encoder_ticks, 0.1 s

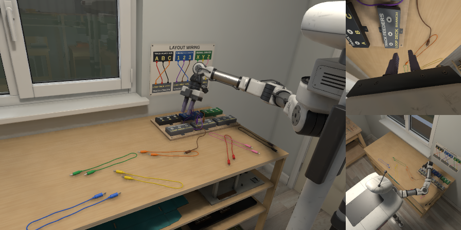R joints 40 81 -80 77 -81 91 -72, 824 51 147, -11 34 -93, -95 -31 0, 26. Torso joints 681. Base. Camera -75 671 616, 78 -47 -41, -49 -87 7
2503,2972,1142,2919,1127,3085,1234,26,681,0,0,2048

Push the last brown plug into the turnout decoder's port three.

2543,2907,1164,2950,1176,3061,1239,26,681,0,0,2048
